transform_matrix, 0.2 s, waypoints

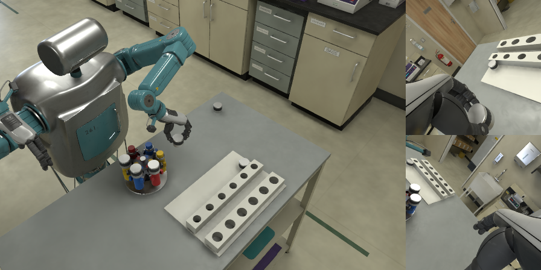R 300 -314 321, 0 0 -100, 100 -1 0, 96, tips 15 -12 123, 21 106 124, 4 106 125. L 480 92 155, 0 0 -100, -53 -85 0, 32, tips 15 -23 124, 22 -71 125, 4 -70 124. Base. Camera 1035 -568 1016, -40 59 -70, 83 56 1
right matrix: 0.010 1.000 0.001 0.300 1.000 -0.010 -0.003 -0.314 -0.003 0.001 -1.000 0.321; gripper: 0.096; thumb: 0.015 -0.012 0.123; index: 0.021 0.106 0.124; middle: 0.004 0.106 0.125
left matrix: 0.847 -0.531 0.004 0.480 -0.531 -0.847 0.004 0.092 0.001 -0.005 -1.000 0.155; gripper: 0.032; thumb: 0.015 -0.023 0.124; index: 0.022 -0.071 0.125; middle: 0.004 -0.070 0.124
base: 0.000 0.000 0.000

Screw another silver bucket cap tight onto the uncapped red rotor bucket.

right matrix: 0.010 1.000 0.002 0.299 1.000 -0.010 -0.003 -0.314 -0.003 0.002 -1.000 0.322
left matrix: 0.917 -0.400 0.003 0.443 -0.400 -0.917 0.004 0.057 0.001 -0.005 -1.000 0.168; gripper: 0.017; thumb: 0.017 -0.042 0.119; index: 0.021 -0.056 0.121; middle: 0.004 -0.064 0.123
